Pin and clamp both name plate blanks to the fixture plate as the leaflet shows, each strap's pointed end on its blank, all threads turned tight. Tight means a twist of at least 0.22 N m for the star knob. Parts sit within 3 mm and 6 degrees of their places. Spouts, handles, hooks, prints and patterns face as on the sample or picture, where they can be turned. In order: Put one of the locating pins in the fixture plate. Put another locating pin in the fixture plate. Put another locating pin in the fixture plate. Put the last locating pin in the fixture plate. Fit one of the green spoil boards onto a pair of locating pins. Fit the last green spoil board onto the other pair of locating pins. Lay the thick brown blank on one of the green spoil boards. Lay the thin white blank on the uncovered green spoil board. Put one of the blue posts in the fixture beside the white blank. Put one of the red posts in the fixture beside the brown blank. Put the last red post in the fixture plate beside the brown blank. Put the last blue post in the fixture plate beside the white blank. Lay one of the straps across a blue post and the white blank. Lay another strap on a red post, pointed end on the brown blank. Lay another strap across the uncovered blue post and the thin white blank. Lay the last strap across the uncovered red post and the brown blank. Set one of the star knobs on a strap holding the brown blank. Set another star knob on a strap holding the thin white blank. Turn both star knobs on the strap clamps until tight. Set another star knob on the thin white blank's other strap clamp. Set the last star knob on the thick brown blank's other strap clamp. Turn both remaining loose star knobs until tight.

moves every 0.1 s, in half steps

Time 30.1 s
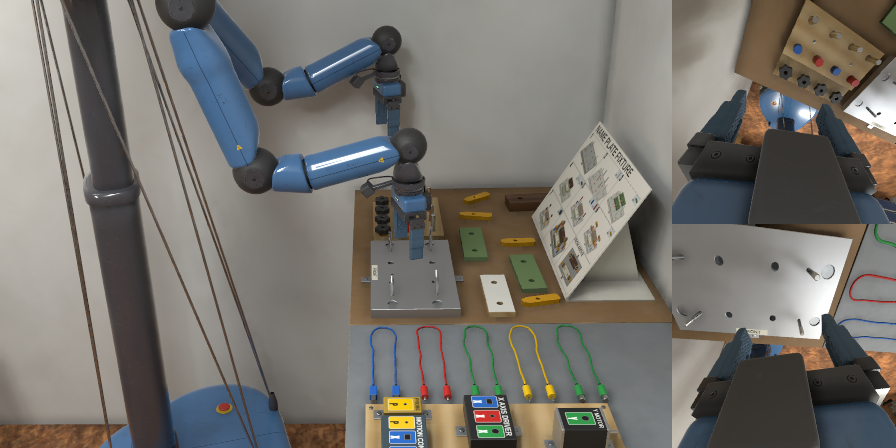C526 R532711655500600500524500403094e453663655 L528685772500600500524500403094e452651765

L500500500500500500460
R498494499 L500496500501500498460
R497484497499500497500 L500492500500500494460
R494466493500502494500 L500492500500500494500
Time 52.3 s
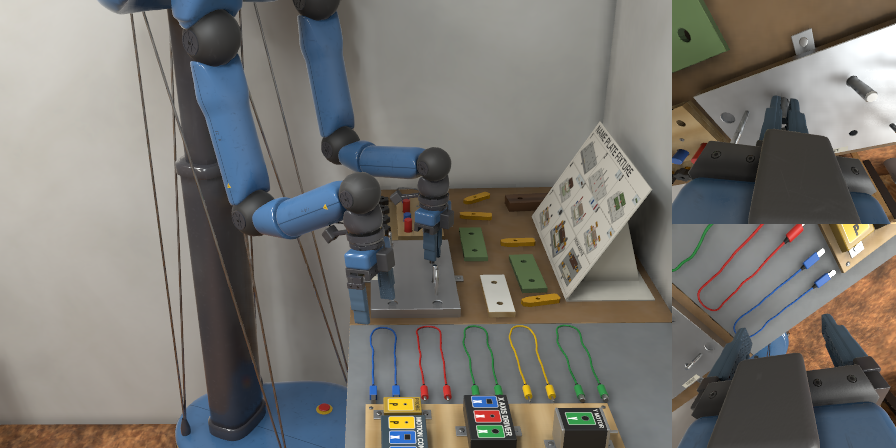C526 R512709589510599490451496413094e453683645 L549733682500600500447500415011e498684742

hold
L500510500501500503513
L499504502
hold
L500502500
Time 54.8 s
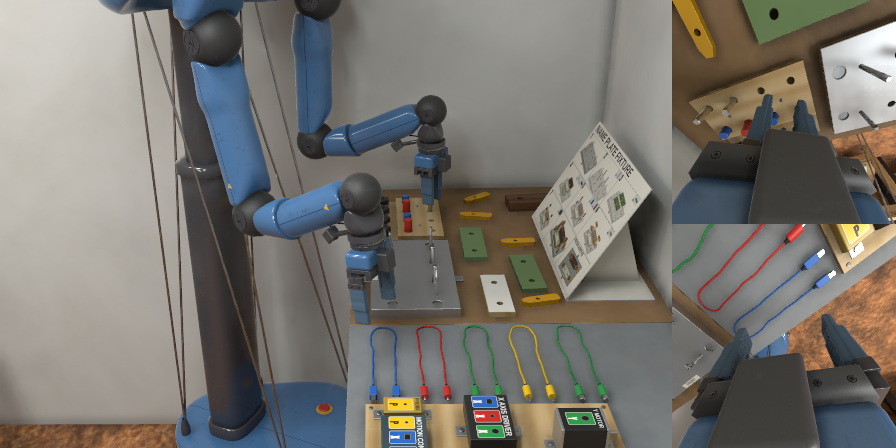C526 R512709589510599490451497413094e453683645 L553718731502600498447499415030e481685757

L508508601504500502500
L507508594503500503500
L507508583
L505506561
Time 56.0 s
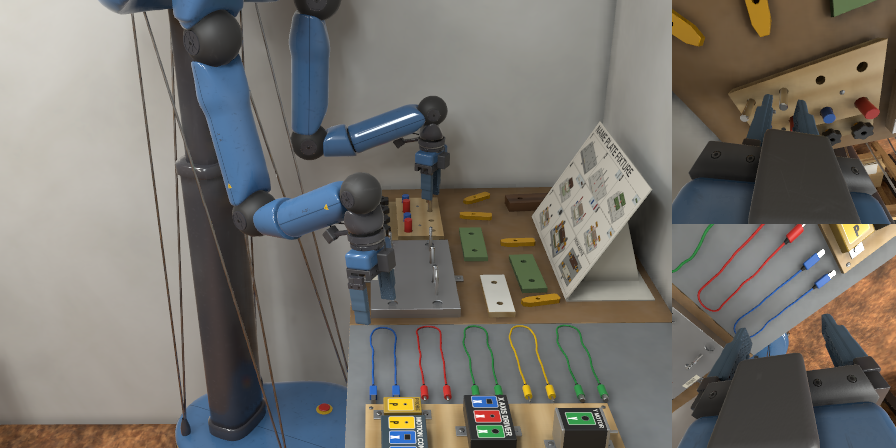C526 R512709589510599490451496413094e453683645 L555727754499600500447500415030e477685755

L499542502
L499526502
L500512500
hold
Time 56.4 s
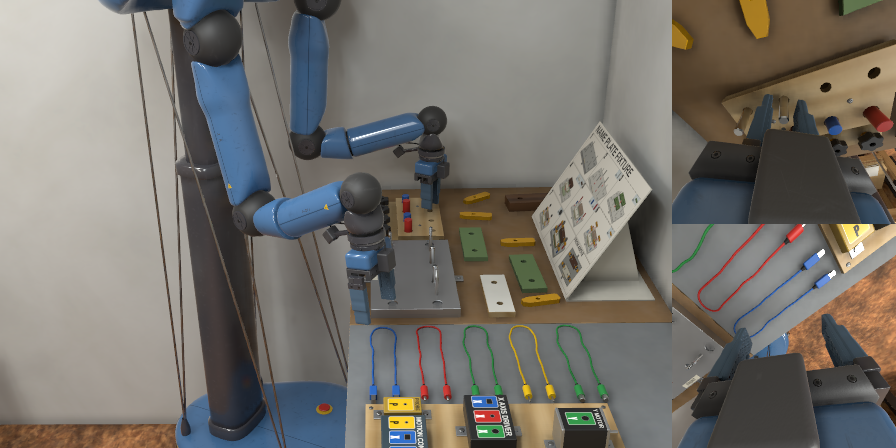C526 R512709589510599490451496413094e453683645 L555732754500600500447500415030e476685755

hold
L500498500501500498470
L500500500
hold
hold
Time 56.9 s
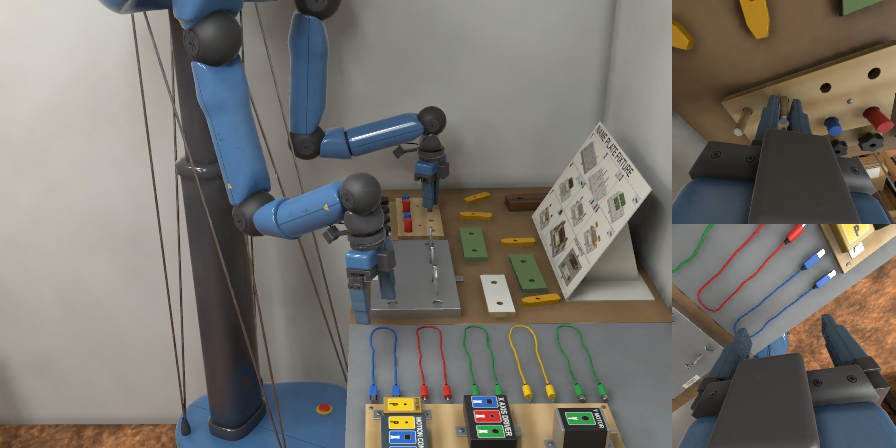C526 R512709589510599490451496413094e453683645 L555732754500600500447501415011e475685756

hold
hold
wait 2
L500486500
L499472497
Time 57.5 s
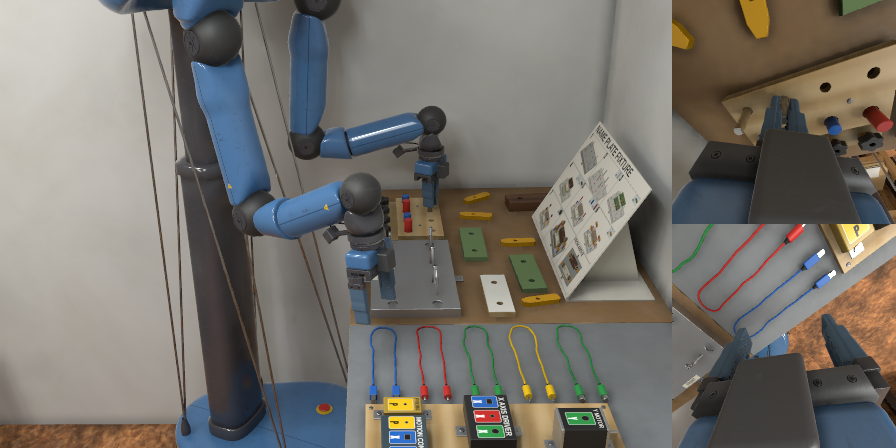C526 R512709589510599490451496413094e453683645 L555731754500600500447501415011e476685756

L494464482500502500500
L486462462500504500500
L477466434499506502500
L470470410497508501500
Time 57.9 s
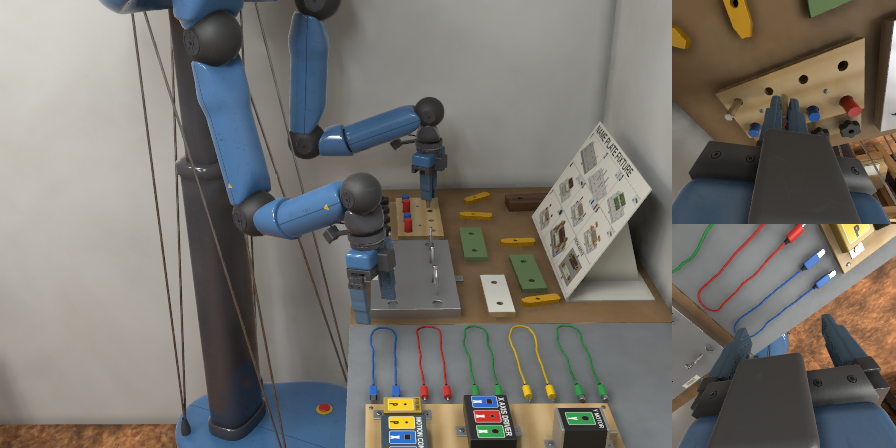C526 R512709589510599490451496413094e453683645 L552724746500600501444501417011e475685757

L466476399498508499500
L465482397500508500500
L465488395497508501500
L467494396496508500500
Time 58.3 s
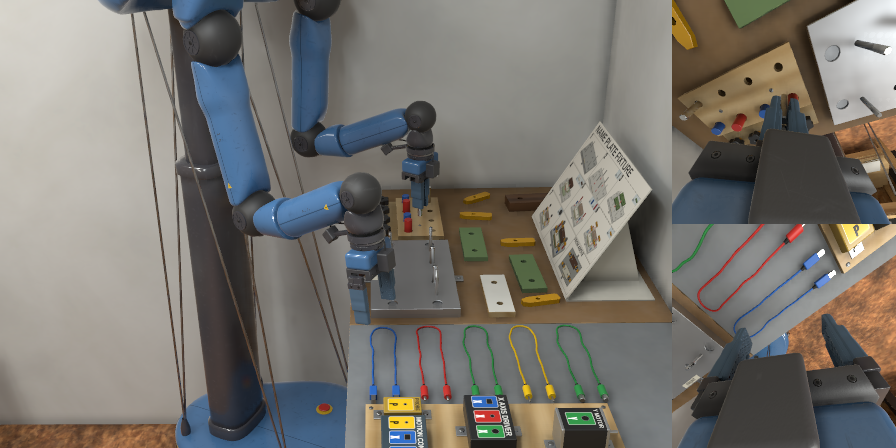C526 R512709589510599490451496413094e453683645 L545719723501600501439501420011e478685760

L467502396497508501500
L465506395499508502500
L463506394499508502500
L466506393500508500500
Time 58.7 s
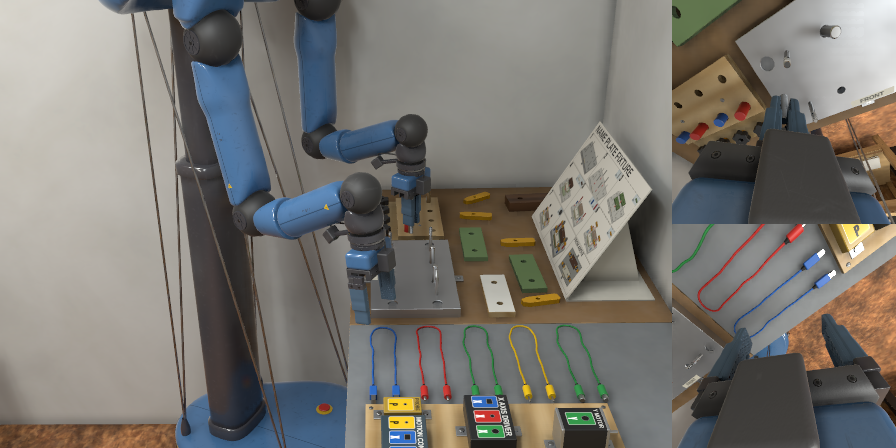C526 R512709589510599490451496413094e453683645 L537720701501600501435501424011e485686756

L466506393500508500500
L465506395497508501500
L465508395497508501500
L467508396499508502500
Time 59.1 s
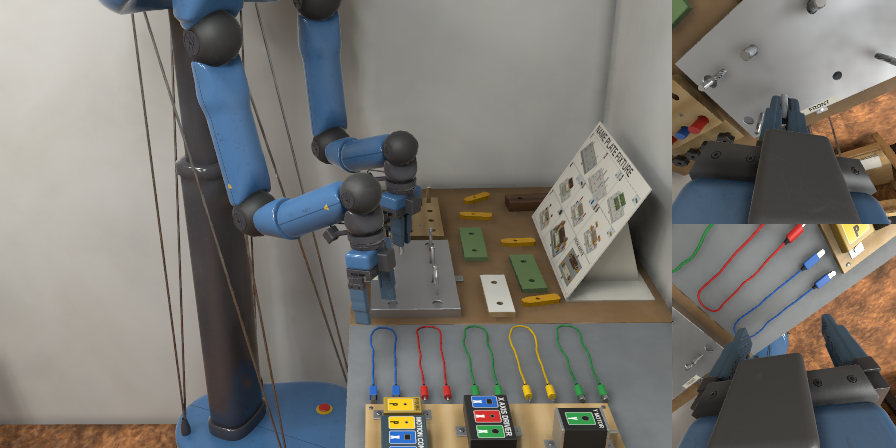C526 R512709589510599490451496413094e453683645 L530722678501600501430501428011e492685745

L470510405500508500500
L476514421498506499500
L486518451
L494518478
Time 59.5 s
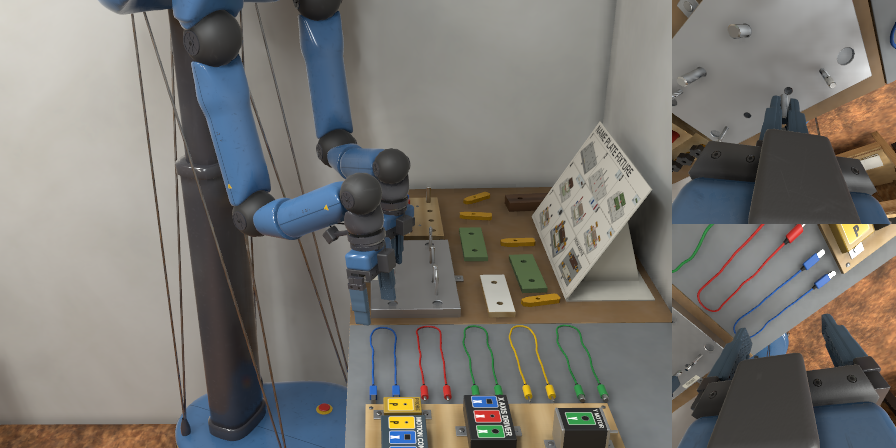C526 R512710588510599490451496413094e453683645 L524725661501600501427501431011e495682734

L498510495
L500502500500502500500
hold
hold
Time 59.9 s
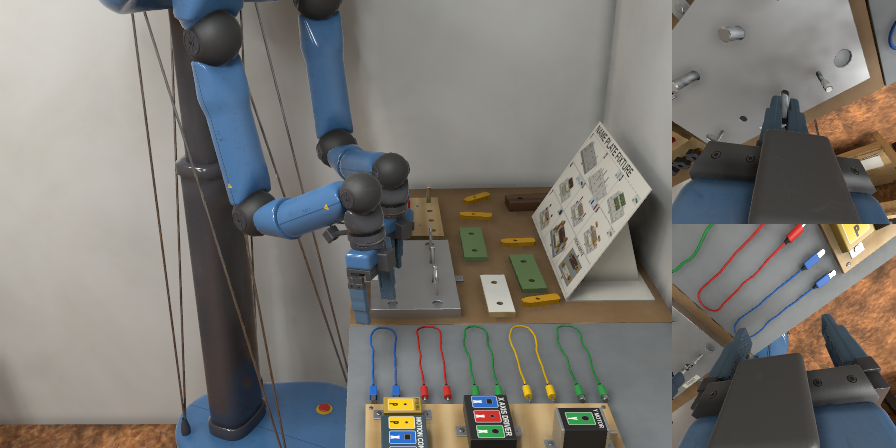C526 R512709589510599490451496413094e453683645 L524726660501600500427501432011e495682733

L500500500
L500504500499500502500
L498508499
L497510501
